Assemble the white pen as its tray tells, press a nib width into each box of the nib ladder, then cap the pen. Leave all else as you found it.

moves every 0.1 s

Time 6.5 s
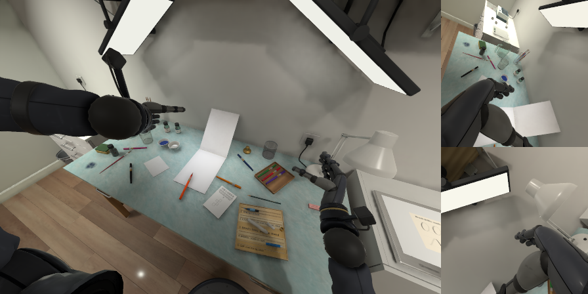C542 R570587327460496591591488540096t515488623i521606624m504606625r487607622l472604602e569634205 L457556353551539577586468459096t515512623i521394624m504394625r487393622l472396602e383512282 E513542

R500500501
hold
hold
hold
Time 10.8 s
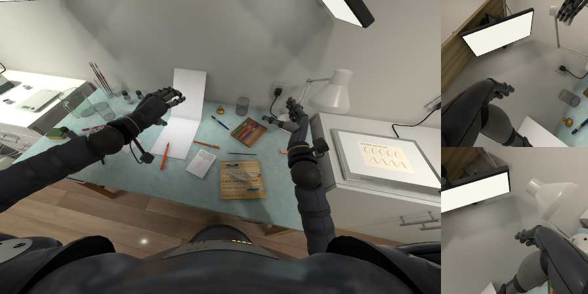C556 R547582343441496580580488559096t515488623i521606624m504606625r487607622l472604602e572629224 L457592350523568569441567454096t515512623i521394624m504394625r487393622l472396602e366575257 E500555

L528550491464492484500e514517525
L529547485466494489500e514511526
L528543480468495493500e514509525
L527539475470496496500e513507523
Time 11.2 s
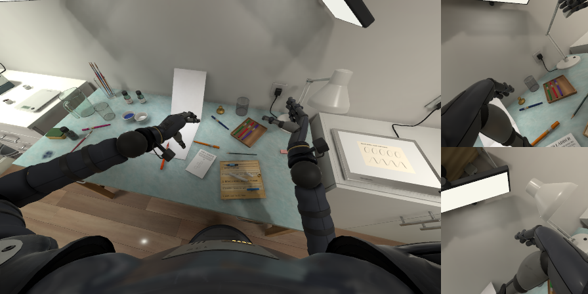C556 R547582343441496580580488559096t515488623i521606624m504606625r487607622l472604602e572629224 L470613341531590531456543421096t515512623i521394624m504394625r487393622l472396602e372581267 E500555

L523535474473498498500e513505520
L519529474477499500500e511504517
L515523476481499501500e510502516
L512518479484500502500e509501514
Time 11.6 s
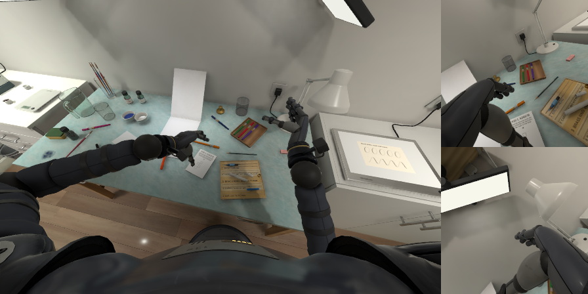C556 R547582343441496580580488559096t515488623i521606624m504606625r487607622l472604602e572629224 L478625329530595501458515410096t515512623i521394624m504394625r487393622l472396602e377583275 E500555

L509513483488500502500e507501510
L506509487492500502500e505500507
L503505492495500501500
hold
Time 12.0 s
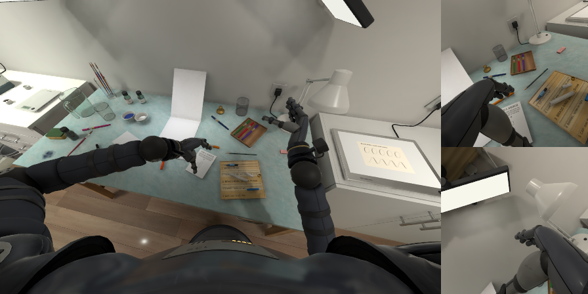C556 R547582343441496580580488559096t515488623i521606624m504606625r487607622l472604602e572629224 L480629324528596491458503409096t515512623i521394624m504394625r487393622l472396602e379583278 E500555

hold
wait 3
Li499500500m500507500r500502500
Li497500500m500533494r500520501l501508504
Li495500500m501555473r501552487l503537506
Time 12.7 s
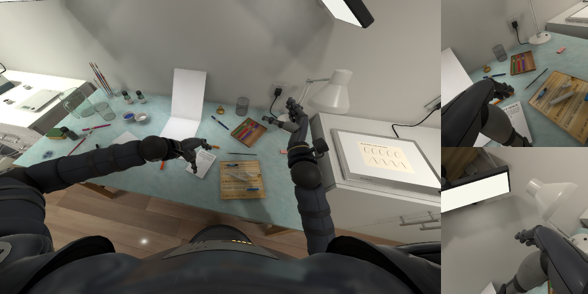C556 R547582343441496580580488559096t515488623i521606624m504606625r487607622l472604602e572629224 L480629324528596491458504409096t515512623i520394624m504406625r487399622l472397603e379583279 E500555

Li495500500m502550457r502562457l507561486
Lm502527461r502541447l506553460
Ll505526456
Lm500502493r501501488l501504474
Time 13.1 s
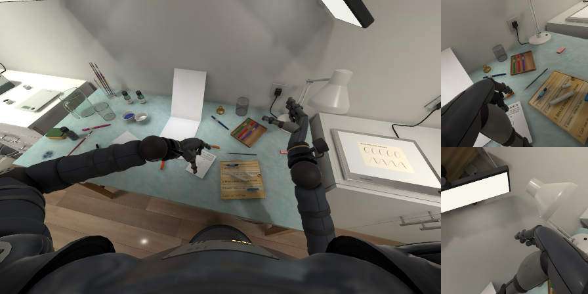C556 R547582343441496580580488559096t515488623i521606624m504606625r487607622l472604602e572629224 L480629324528596491458504409072t515512623i515395624m506455582r489460575l479461579e379583279 E500555

Lm500501495r500500498
Lr500500498
Lr500500498l500500498
Lm500500499r500500498
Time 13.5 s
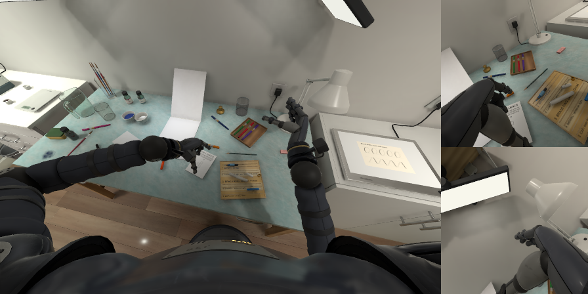C556 R547582343441496580580488559096t515488623i521606624m504606625r487607622l472604602e572629224 L480629324528596491458504409072t515512623i515395624m506457575r490460568l479461562e379583279 E500555

Lr500500498l500500498
Rm500499500 Ll500500498
Ri498500500m500488501r500494501l500499500
Ri496500500m500457488r500467498l502482507
Ri495500500m502442464r502439474l505451500
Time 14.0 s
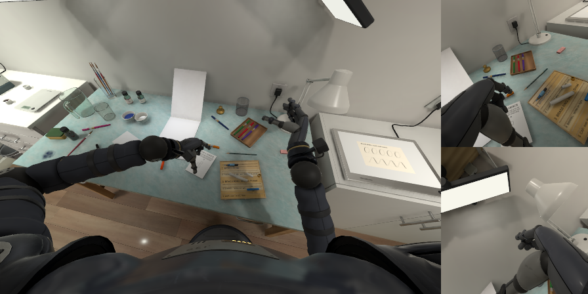C556 R547582343441496580580488559087t515488623i518605624m504575620r487584622l473593607e572629224 L480629324528596491458504409072t515512623i515395624m506457575r490460566l479461560e379583279 E500555

Rm502457455r502445453l507438474
Ri498500500m502481466r504470452l505457455
Rr502495472l503486462
Rm500498493r500500488l501500480
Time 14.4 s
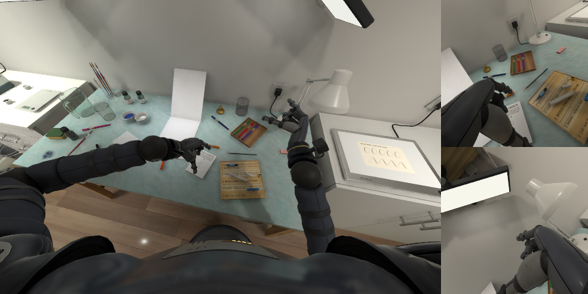C556 R547582343441496580580488559072t515488623i516605624m506544579r490540571l478538567e572629224 L480629324528596491458504409072t515512623i515395624m506457575r490460566l479461560e379583279 E500555

Rm500500495r500500495
Rl501500496
hold
hold
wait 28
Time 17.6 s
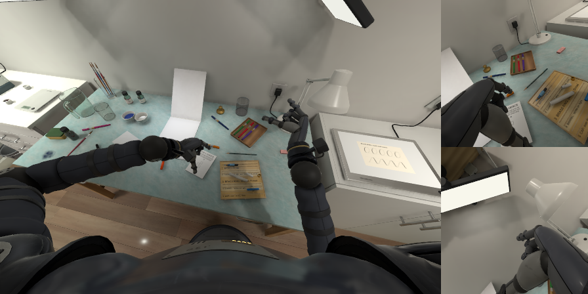C556 R547582343441496580580488559072t515488623i515606624m506544574r490540566l479539560e572629224 L480629324528596491458504409072t515512623i515395624m506457575r490460566l479461560e379583279 E500555

R502504499498495494500t500503501i500497501 L500501500t500497501i500508502
R504509497497490488500t500511501i500489501 L500503500t500489502i500517500
R507511497497487485500t500511501i500489501 L501504500t500489501i500516497
R507511497496487485500t500512500i500488497 L501504500t500488500i500512491
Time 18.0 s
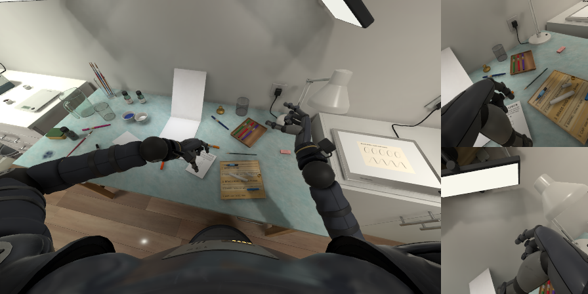C556 R548587342430511571568478570055t515498624i516594625m506544574r490540566l479539560e591623224 L480630324528596491458504410052t515501625i515412623m506457575r490460566l479461560e379584278 E500555

R505510497496488485500t500509496i500487488 L500504500t500491497i501512484
R503510497496488485500t500511490i500486483 L499504500t500490491i501511487
R503510498496487485500t501512483i501489486 L499504500t500488483i501510492
R504510498496487485500t500509486i501490494 L500504500t500491485i501509498
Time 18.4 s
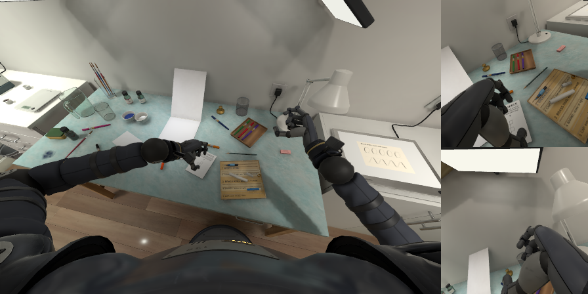C556 R549592340423531556547470583032t516514612i516577608m506544574r490540566l479539560e615605227 L480632324528595491458504409030t516487612i516427608m506457575r490460566l479461560e380584278 E500555

R505510498496488485500t500511492i501490499 L501504500t501490490i501506499
R504510497496488485500t501510497i501490500 L500503500t501490497i501505500
R502510497497487485500t502510499i501495500 L500503500t502488499i501505500
R502510498497487486500t500502499i500499499 L500504500t500501500i500502500m500500499l500500499
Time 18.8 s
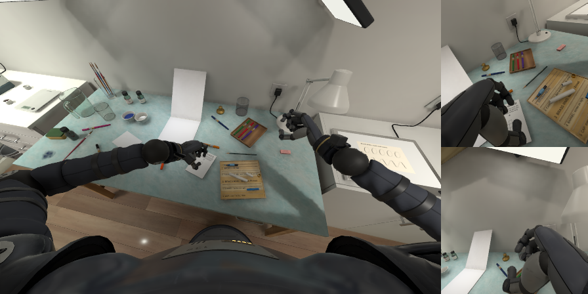C556 R550597338423551539524466591015t517525607i517567608m506544574r490540566l479539560e630582234 L480633324528596491458504409014t517475606i518434608m506457575r490460566l479461560e380585278 E500555

R502509498496488486500i500497498m500500499r500500498l500500499 L500504500t500500499i501504498m500500497r500500498l501500498
R502509498496489487500t500501500i500498500m500500501r500501500l500499500 L500503500t500499500i500501500m500499500r500499500l501500500
R502509498497490488500t501503500m500500501l500500501 L500503500t500497500m500500501r500500501
R503508498497491489500t501504500m500500501r500500501l500500501 L500503500t500496500r500500501l500500501
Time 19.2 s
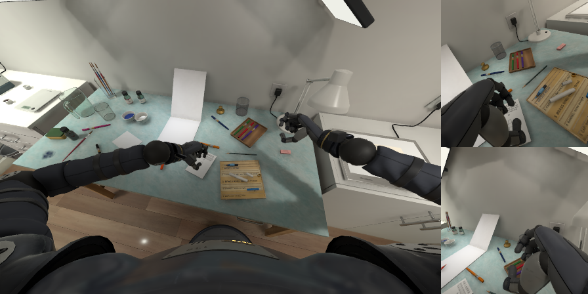C556 R552602337429566524503469595013t517526606i517565608m506544574r490541566l479539560e635563242 L480635324528595491458504409014t517474606i518435608m506456574r490460566l479461560e380586277 E500555

R503507498497492489500t500501500i500498500 L499503500t500499500i500502500
R503509497497491488500i500499500e500493507 L499503500i499500500
R502512496497490488500t500501500i500498500 L500503500t500499500i500501500
R501514495497488487500i500501500 L500503500t501498500i500499500
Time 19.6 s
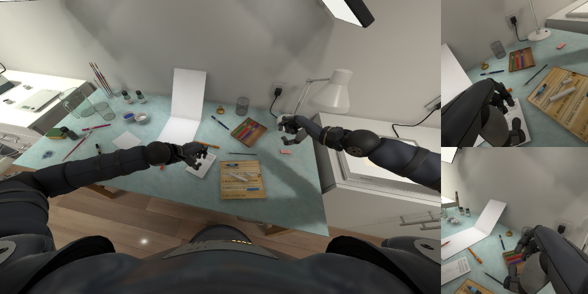C556 R554606336439578512486474595011t517528606i518564608m506544574r490540566l479539560e636558246 L480636324528596491458504409012t517473606i518435608m506457574r490460566l479461560e380586277 E500555

R502516495496488486500 L500503500500501500500
R502520493496488485500t500501500i500501500 L500504500t500499500
R504522493497489486500 L500504500
R505522493497492489500 L500504499
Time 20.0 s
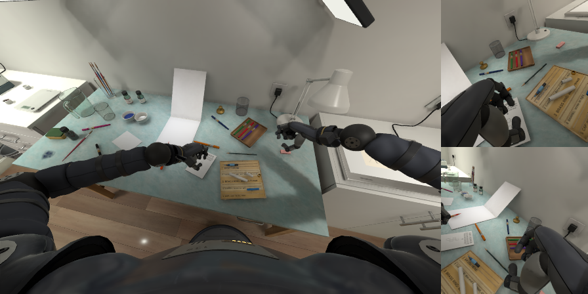C556 R556615332455589499465484592010t517529606i518565608m506544574r490540566l479539560e635561249 L480638324528596490457504410011t517471606i518435608m506457574r490460566l479461560e380587277 E500555

R505521493497494491500 L500503499
R505521493498496493500 L500503500
R504520494498497494500 L500504500
R504519494499499496500 L500504500
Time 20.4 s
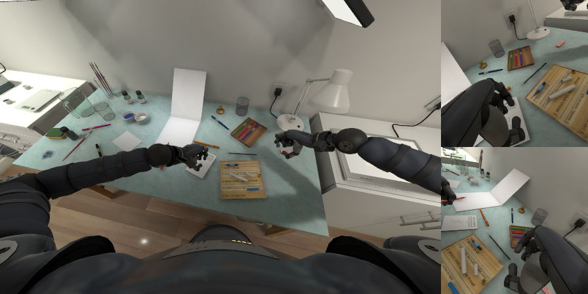C556 R558624329465593493459491591010t517529606i518565608m506544574r490540566l479539560e634563250 L480639324528596490457504410010t517471606i518435608m506457574r490460566l479461560e380587277 E500555

R504518494499500497500 L500504500
R505518494499500497500 L500504500
R505518494 L500504500
R505518494499500498500
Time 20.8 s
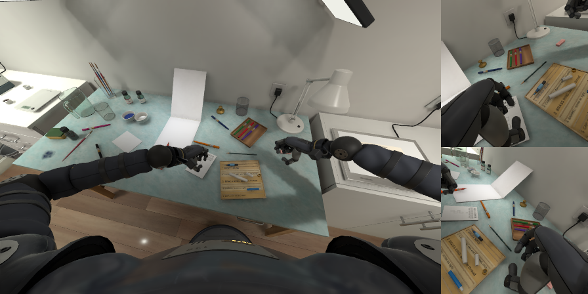C556 R560632327468594492459493591010t517529606i518565608m506544574r490540566l479539560e634564250 L480641324528596490457504410010t517471606i518435608m506457574r490460566l479461560e381588276 E500555

R505518494499500497500 L500501500
R504518494499500497500
R504518493499500498500
R504514495500500498500
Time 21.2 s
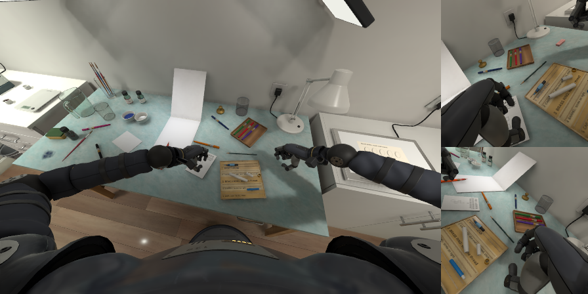C556 R562640324471595491458496591010t517529606i518565608m506544574r490540566l479539560e634566249 L480641324528596490457504410010t517471606i518435608m506457574r490460566l479461560e381588276 E500555

R502507498
R500502499
hold
hold
R498501498500487498500 L513510507503492503500
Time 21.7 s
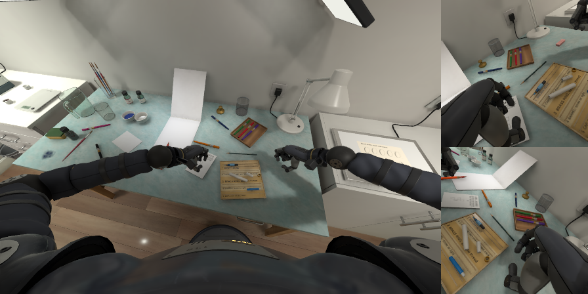C556 R562641324472596491458496591010t517529606i518565608m506544574r490540566l479539560e634566249 L480641324528596490457504410010t517471606i518435608m506457574r490460566l479461560e381588276 E500555

R496502495501474496500 L526520515507483505500
R495502495503468495500 L534526519508479505500
R495503494503467495500 L536526520509478505500e556543508
R494502493503466495500 L536526520509478505500
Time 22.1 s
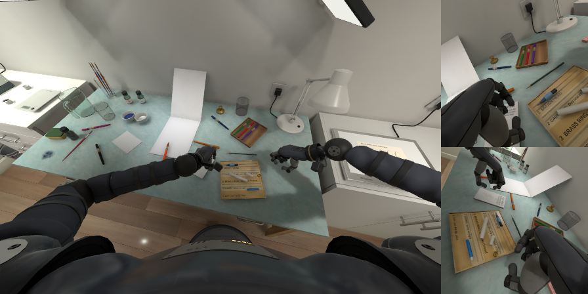C556 R561643321484598484424498565010t517529606i518565608m506544574r490540566l479539560e632570254 L492651332521597507482511402011t517471606i518435608m506457574r490460566l479461560e399606280 E500555

R494502492503466495500 L535526519509478505500
R494503493503466495500 L524518512507485504500
R494503493503466495500 L510507504
R494502492503466495500 L501501501501498501500
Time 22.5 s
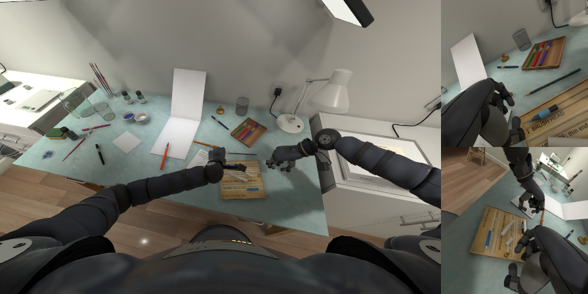C556 R559644318499599485402502520010t517529606i518565608m506544574r490540566l479539560e627575262 L501658338513597520502520402011t517471606i518435608m506457574r490460566l479461560e417615280 E500555

R493503491503466496500e489507521
R494503491504466497500
R496503492505466498500
R496503492505466498500
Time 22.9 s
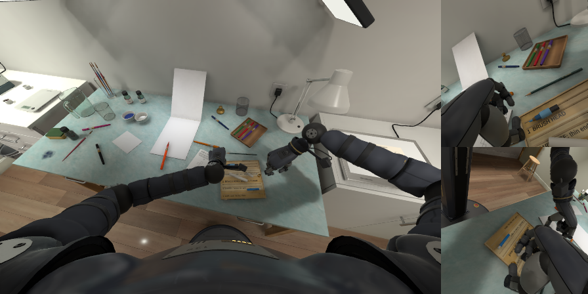C556 R557645314510599494405507470010t517529606i518565608m506544574r490540566l479539560e624579270 L502658338513597520503520402011t517471606i518435608m506457574r490460566l479461560e418615280 E500555

R495503491505467498500
R495503491505467500500
R496503491505466501500
R497503491506466501500
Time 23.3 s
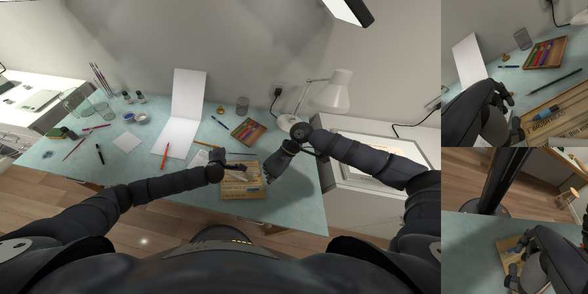C556 R555647311510599507431512429010t517529606i518565608m506544574r490540566l479539560e620581275 L502658338513597520503520402011t517471606i518435608m506457574r490460566l479461560e418615280 E500555

R497503491506467501500
R497503491505467501500e495499509
R496503491505466501500
R496503492506466502500
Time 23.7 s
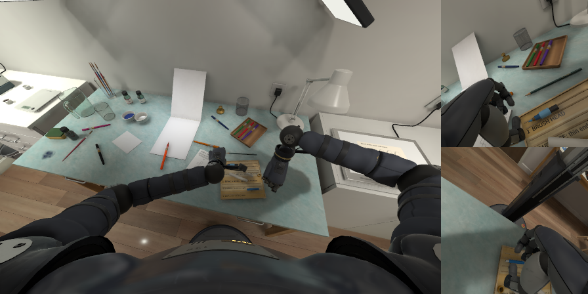C556 R554648308502598519474519405010t517529606i518565608m506544574r490540566l479539560e617581279 L502658338513597520503520402011t517471606i518435608m506457574r490460566l479461560e418615280 E500555

R497503492505468502500
R498502494503478501500
hold
hold
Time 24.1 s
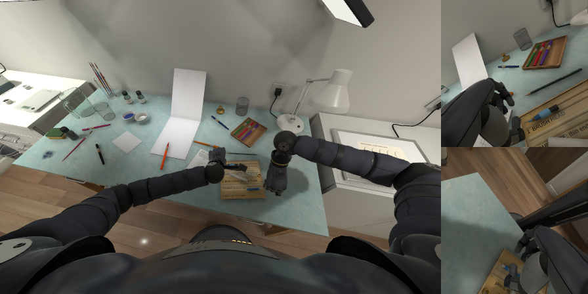C556 R552649306493597523505523403010t517529606i518565608m506544574r490540566l479539560e616582280 L502658338513597520503520402011t517471606i518435608m506457574r490460566l479461560e418615280 E500555

R500500500500500500500
hold
L501501500t500498500i500502500
L507510501495500503500t500498499i500502499l500500499
L514520503488499507500t500499500i500502500
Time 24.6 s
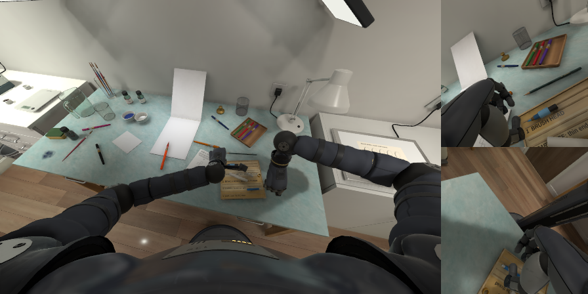C556 R552649306493597523505524403010t517529606i518565608m506544574r490540566l479539560e616582280 L503660338511598517503517402009t517470606i518436608m506457574r490460566l479461560e420616281 E500555

L516525504486499509500t500499500e533498515
L515525503488500508500t500497499i500503499m500500498r500500498l500499499
L509522501492500505500t500501500i500501500m500499500r500500499l501500500
L502517500t500498499i500503499m500500499
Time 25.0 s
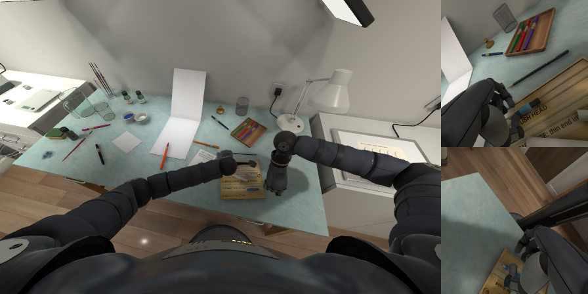C556 R552649306493597523505523403010t517529606i518565608m506544574r490540566l479539560e616582280 L508671338500600500503500400006t517468606i518438607m506457573r490460565l479461559e432615285 E500555

L499511500t500501500i500500501m500500501r500500501l500500501
Lt500500501m500500501
hold
hold
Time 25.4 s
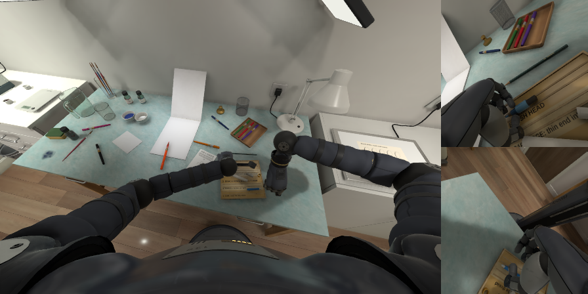C556 R552649306493597523505524403010t517529606i518565608m506544574r490540566l479539560e616582280 L508673339500600500503500400006t517469606i518438608m506457574r490460566l478461560e433616285 E500555

Lt500498500i500502500
L500501499t500495500i500505500
hold
L500501500i500505500
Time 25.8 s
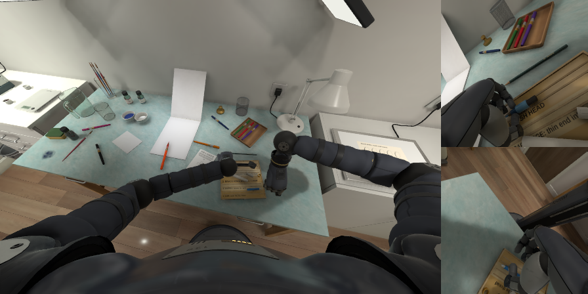C556 R552649306493597523505524403010t517529606i518565608m506544574r490540566l479539560e616582280 L508673339500600500503500400002t517466607i518441608m506457574r490460566l478461560e433616284 E500555

Lt501500500i500499500
Lt500501499i500502499
Lt501499498i501504498m500500498r500500498l501500498
Lt500498498m500500497r500500497
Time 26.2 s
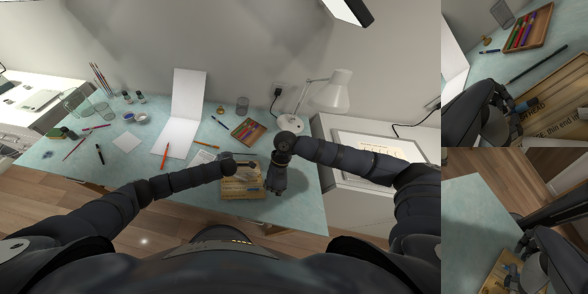C556 R552649306493597523505524403010t517529606i518565608m506544574r490540566l479539560e616582280 L508674339500600500503500400001t517465606i518442607m506457574r490460566l478461559e433616285 E500555

L500496499t501496498i501505498m500500497l501500497
L500491499t501495498i501505498m500500497r500500497
L500482501i501505498m500500497r500500497l501500497
R498500500 L498474501499500500500t500494498m500500497r500500497
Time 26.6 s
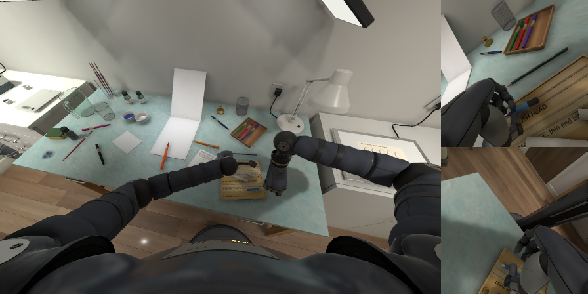C556 R552649306493597523505523403010t517529606i518565608m506544574r490540566l479539560e616582280 L508670338500600500503500400000t518464605i519444607m506456569r490460562l479461556e433616285 E500555

R485506500 L492465504495501499500m500500497r500500497l500500498e489488513
R470513500 L485458507490501498500i500505498m500500497r500500497l500500498e484483517
R463516500 L479455510485502497500m500500497l500499498e482481518
R462516501 L476456512483502496500e482480517
